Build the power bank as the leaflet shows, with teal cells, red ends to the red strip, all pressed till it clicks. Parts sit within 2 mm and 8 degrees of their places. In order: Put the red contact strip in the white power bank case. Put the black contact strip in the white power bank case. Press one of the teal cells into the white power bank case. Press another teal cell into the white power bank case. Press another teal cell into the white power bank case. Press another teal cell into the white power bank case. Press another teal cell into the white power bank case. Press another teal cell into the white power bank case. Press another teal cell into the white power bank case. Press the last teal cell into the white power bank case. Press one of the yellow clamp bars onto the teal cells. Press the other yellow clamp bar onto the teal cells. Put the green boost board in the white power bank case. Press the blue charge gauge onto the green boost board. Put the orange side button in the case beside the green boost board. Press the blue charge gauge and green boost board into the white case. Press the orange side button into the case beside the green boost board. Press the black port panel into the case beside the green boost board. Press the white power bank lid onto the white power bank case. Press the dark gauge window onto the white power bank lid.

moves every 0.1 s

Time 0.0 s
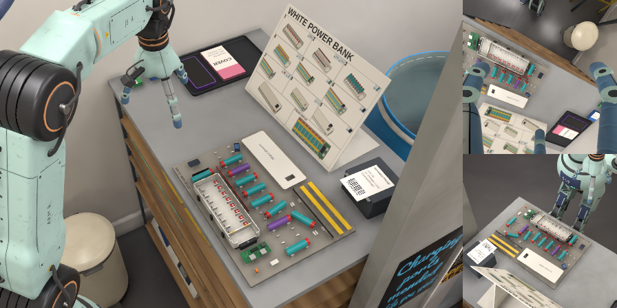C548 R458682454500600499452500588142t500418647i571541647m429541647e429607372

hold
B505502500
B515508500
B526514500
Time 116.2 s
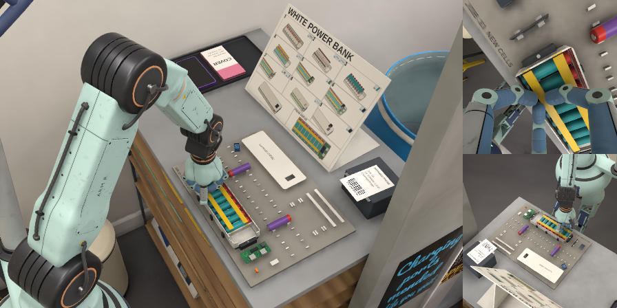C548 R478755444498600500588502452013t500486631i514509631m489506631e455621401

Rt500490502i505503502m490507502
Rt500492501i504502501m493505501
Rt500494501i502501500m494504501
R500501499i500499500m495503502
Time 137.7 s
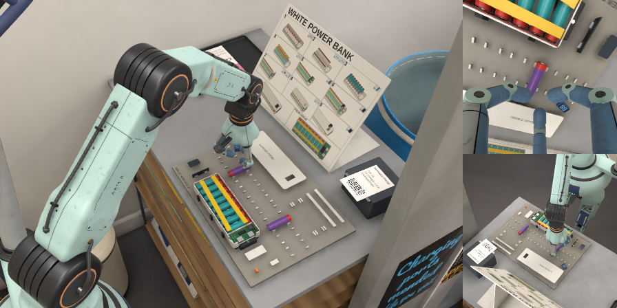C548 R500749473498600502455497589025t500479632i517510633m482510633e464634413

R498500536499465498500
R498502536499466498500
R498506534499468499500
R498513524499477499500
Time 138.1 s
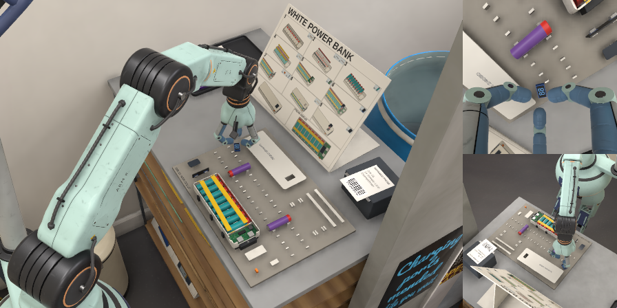C548 R499750488499600500416499555025t500479632i517510633m482510633e463644422

R499518512500488499500
R500512505501495500500
R500504501
hold
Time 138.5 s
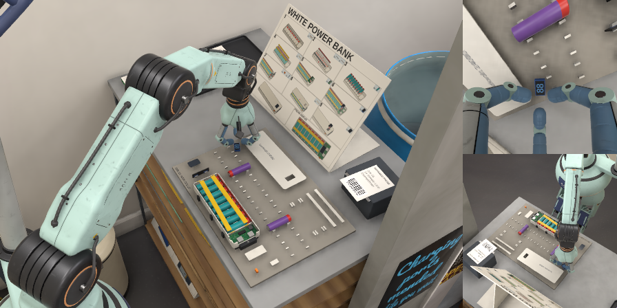C548 R499755491499600500411500545025t500479632i517510633m482510633e464649425

hold
R500506501
R500513501500500499500
R499515501
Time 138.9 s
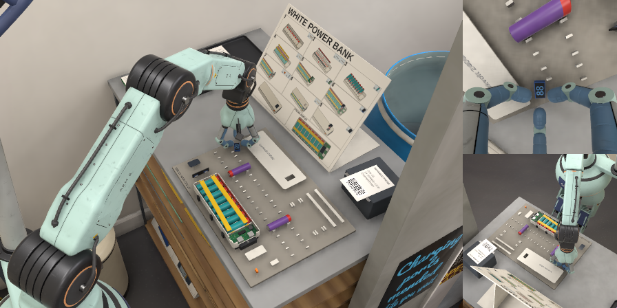C548 R499758492500600500411500545025t500479632i517510633m482510633e464650426

R499511501
R500506500
R500502500
hold
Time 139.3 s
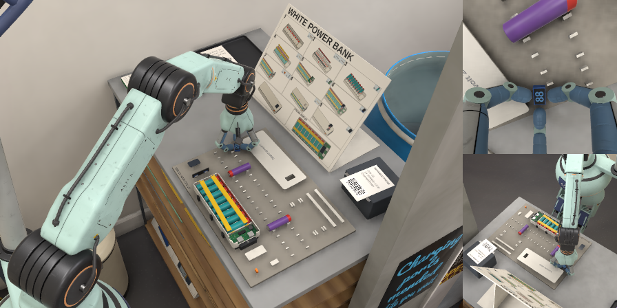C548 R499761492500600500411500545025t500479632i517510633m482510633e464652427

hold
Rt500504500i495498500m504498500
hold
Rt500504500i495497500m504498500
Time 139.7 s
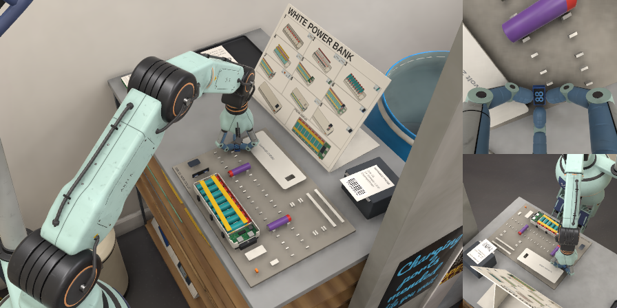C548 R499761492500600500411500545019t500482632i514509633m485509633e464652427

Rt500504500i496498500m504498500
Rt500501499i497498498m502499499
Rt500503497i495496495m504498497
R500499500i494496495
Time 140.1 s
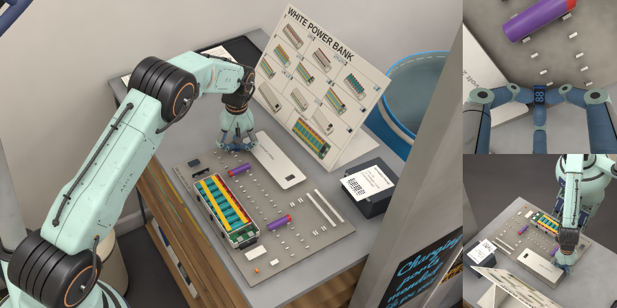C548 R499761492500600500411500545016t500482633i513509633m488507632e464652427

R500496500i495496496
R500488500t500503498m502499498
R500478500t500502499i497497497m501500499
R500473492500503500500
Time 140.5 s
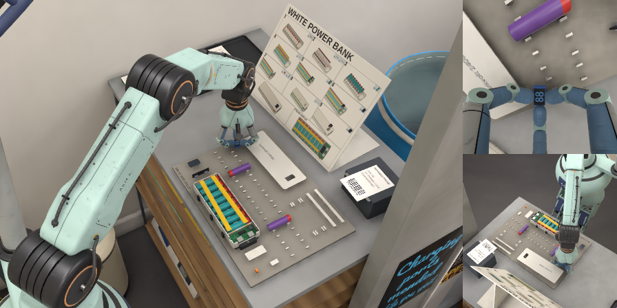C548 R499756492500600500411500545016t500482632i513509633m488507631e463649425

R501476478500509501500
R502482464501515501500
R503492455501520501500
R502498451501521502500
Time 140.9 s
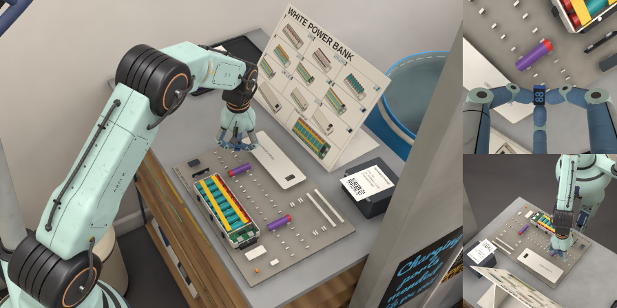C548 R500748478500600502422499563016t500482632i514509633m488507631e463636415

R502500450501521502500t500503498i496496497m501499499
R503500450500522502500m502499499
R503500450500522502500i495496496
R502500450501522502500i495495496
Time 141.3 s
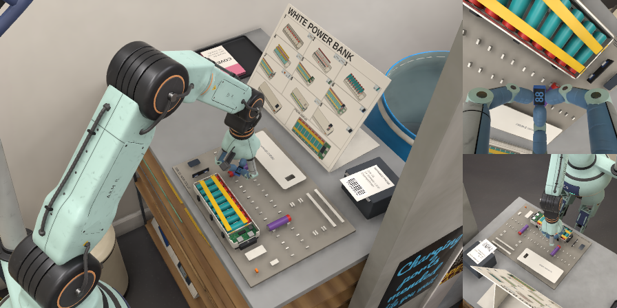C548 R501748456498600504447496584016t500482632i514509633m488507631e463627403

R502500449501522502500
R502500449500522502500
R502500450500521502500
R502501451500521502500i496496497m501500500
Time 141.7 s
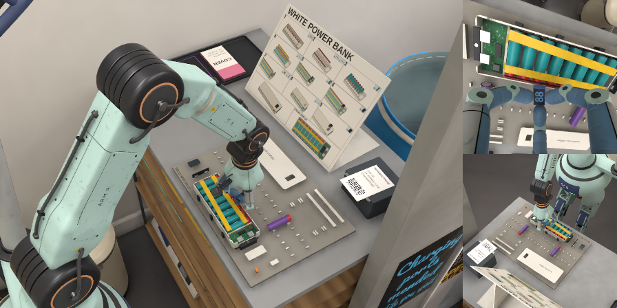C548 R502748434497600507477493597016t500482632i514508633m488507631e462620391

R502501451500521503500i497496497m500500501
R502505461500516502500m500499500
R501512477499510501500
R501513490499505501500i496496497m502499498
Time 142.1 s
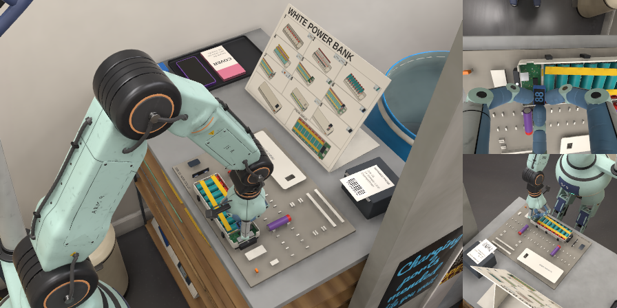C548 R503751418496600508502492600016t500482632i513508632m488507632e463618385

R501507497
hold
Ri497496498m501500499
hold
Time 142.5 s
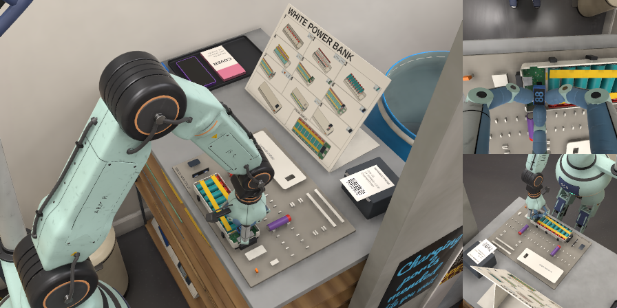C548 R503753417495600508503492600016t500482632i514508633m488507631e464618385

R500502501499498500500
R499506502499495500500
R499508503499495500500
R499507502
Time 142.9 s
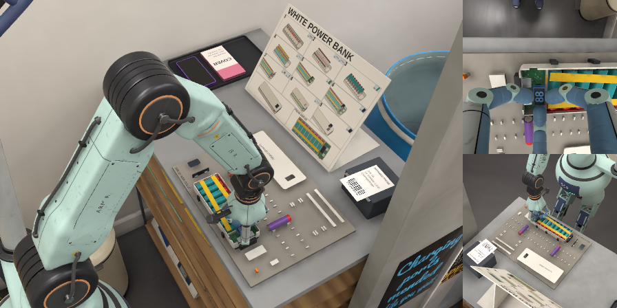C548 R503755417495600506498494600016t500482632i514508633m488507631e466620387

R500505500
hold
hold
hold
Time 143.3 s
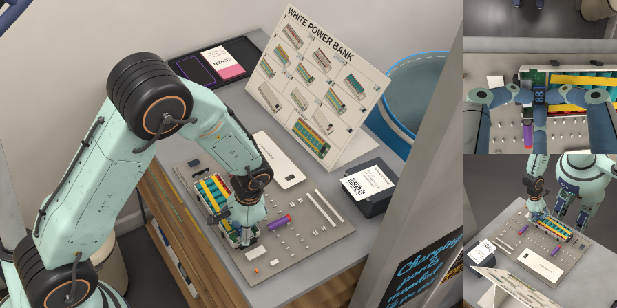C548 R503756417495600506498494600016t500482632i514508633m488507631e466620387

Rt500502499i498497498
Rt500501499i499499499
Rt500499500i501501500m499501500
Rt500497500i503502500m497502500
Rt500496500i504502500m496502500
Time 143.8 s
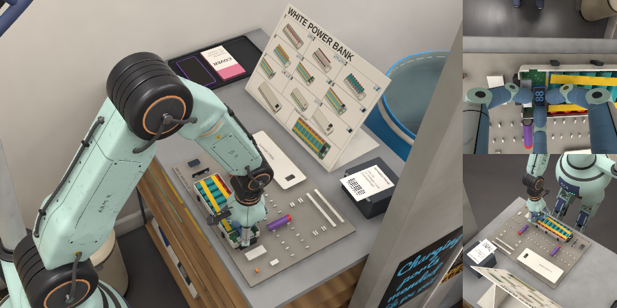C548 R503756417495600506498494600020t500480632i515509633m486508631e466620387

Rt500498500i504502500m496502501
hold
hold
hold
R500497499500504501500
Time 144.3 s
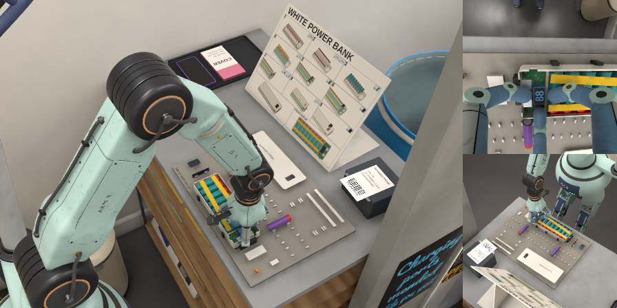C548 R503756417495600506498494600025t500479632i518511632m483510632e466620387

R501494497499509501500i501501500
R501495495499513500500i501500500m499500500
R501498495499515500500m499501501
R502500495499516501500i500499500
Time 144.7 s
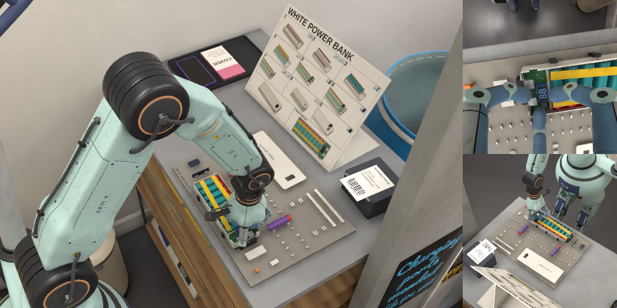C548 R503754416495600506515495599026t500479632i519511633m483510632e465619386

R502500494499517501500
R502500494499517501500m499500500
R501500494499517500500
R501501495500514500500
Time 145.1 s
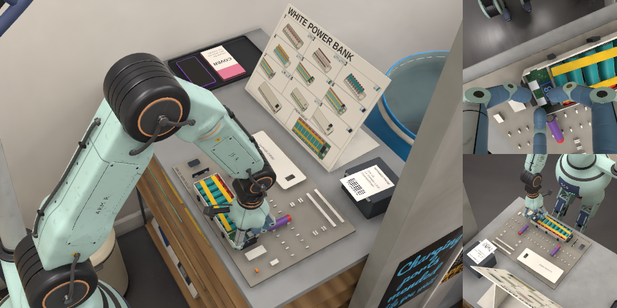C548 R504754413496600505540497592026t500479632i519510632m482510632e465619385

R501502497500511500500
R501504499499506500500
R501505500
R500506500
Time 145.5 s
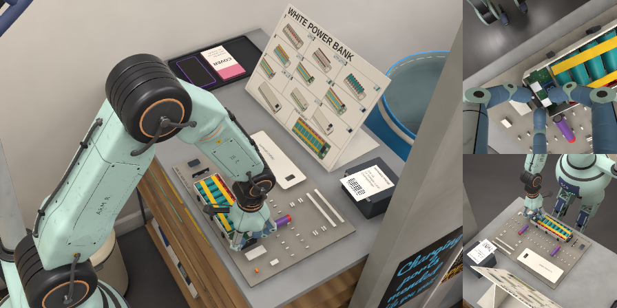C548 R504756412496600505549497587026t500479632i519510632m482510632e466620385

R500507500
R500509499
R500510499i500501503
R500509499i501501504
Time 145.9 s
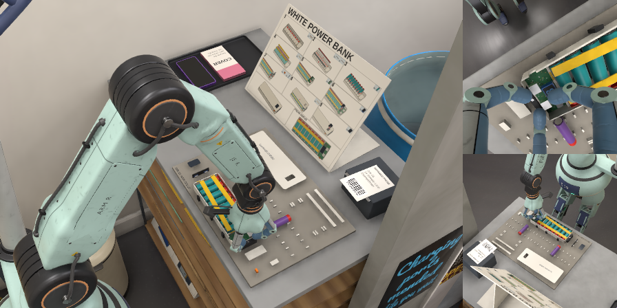C548 R504757413496600506549497587025t500480631i518510629m482510632e467620385

Rt500499502i501501505
R500508499i502502505m501500500
Rt500503500i498499502m506497497
R500506499t500507497i492495497m512493492
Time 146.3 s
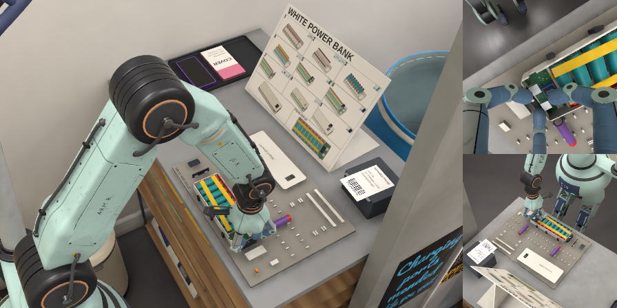C548 R504757413496600506549497587022t500482630i518510628m483508632e468621385

R500497499t500514491i482490489m521489483
R501487496499502500500t500520486i474485480m527486474
R503481490499507500500t500517490i480488484m520489483
R504483483498512500500t500513494i483490487m517491487
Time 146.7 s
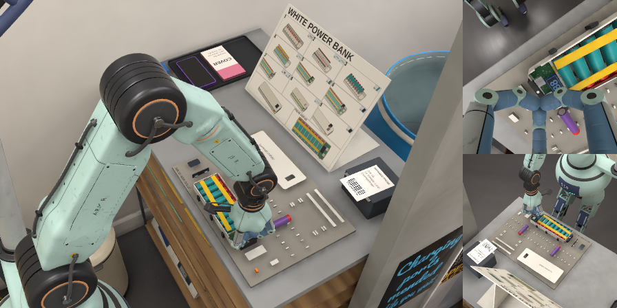C548 R505752409496600505555498583000t500492626i507504626m494503626e465618383

R505491479498515500500t500496505i502501504m498502505
R507497478498516499500t500493506i506504506m493505506
R507500477498516499500t500493505
R505500481498513499500
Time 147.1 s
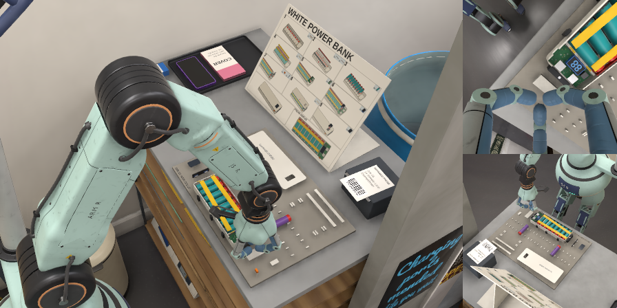C548 R508750400498600503573499568012t500486632i512507632m488507632e463616379

R502500491499507500500i502501501
R501500498499502500500
R500500501
hold
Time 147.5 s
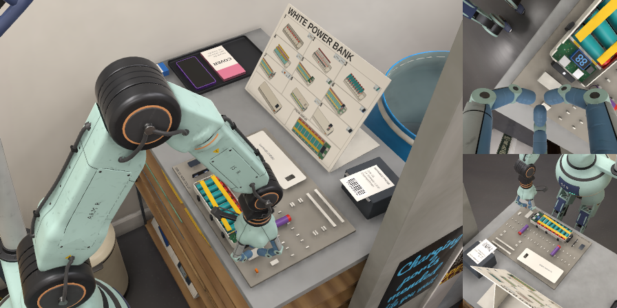C548 R508750399498600502576500565014t500485633i513508633m487508632e464616378

hold
R503501489499508499500
R505502479499515499500
R504507482499513499500
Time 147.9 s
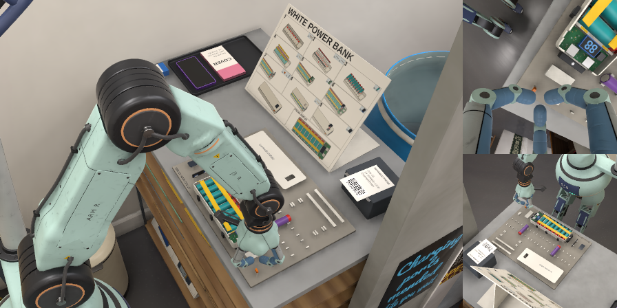C548 R510751393500600501584500555014t500485633i513508633m487508632e464616377

R503512489499508500500
R501510495499504500500
hold
R500500500
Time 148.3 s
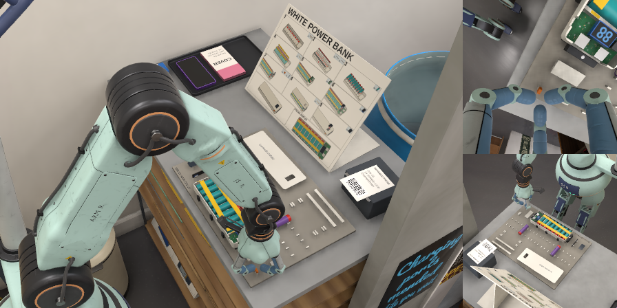C548 R510754391500600500587500550014t500485633i513508633m487508632e467617377

hold
R500501500
R501506500500498500500
R501511500
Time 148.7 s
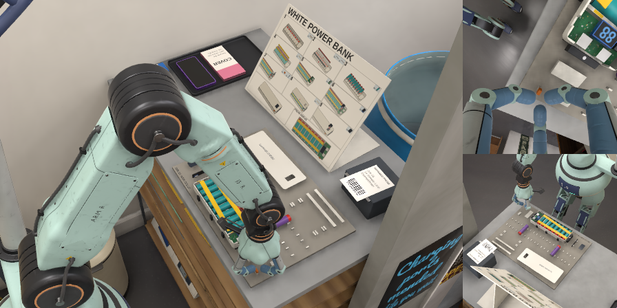C548 R511756391500600500586500552014t500485633i513508633m487508632e468618377

R501511500500499500500
R501510500500499500500
hold
hold
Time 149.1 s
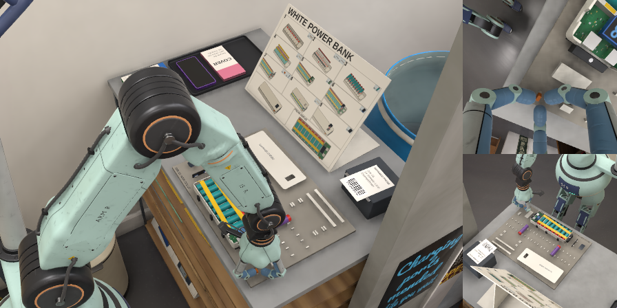C548 R511759391500600500585500552014t500485633i513508633m487508632e471620378

hold
hold
Rt500505500i496497500m504498500
hold
Rt500505500i496497500m504497500
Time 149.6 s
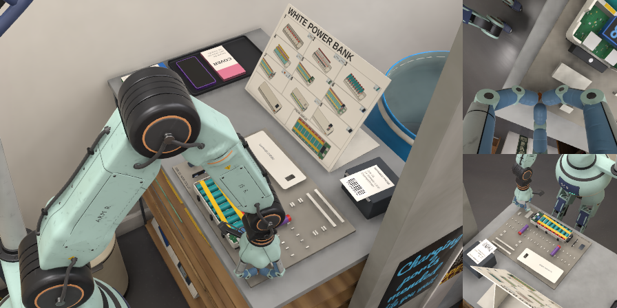C548 R511759391500600500585500552006t500489633i510505633m490506632e470620378

Rt500505500i495497500m504497500
Rt500503500i499500500m504497500
R500501500t500499499m504498500
Rt500502498i497498497m502499498
